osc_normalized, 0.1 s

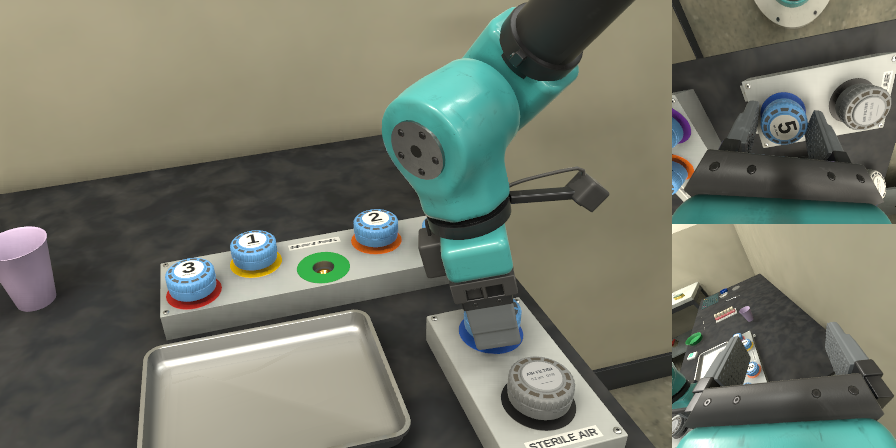R 522 -341 307, 99 -5 -15, -6 -99 -8, 94. L 547 -2 60, -25 1 -97, 2 100 0, 59. Camera 624 459 442, 12 -84 -53, -99 -10 -6

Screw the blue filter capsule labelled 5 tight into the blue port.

[0.000, 0.000, 0.000, 0.000, 0.000, 0.000, -1.00, 0.001, 0.000, -0.003, -0.008, 0.004, 0.343, -0.25]
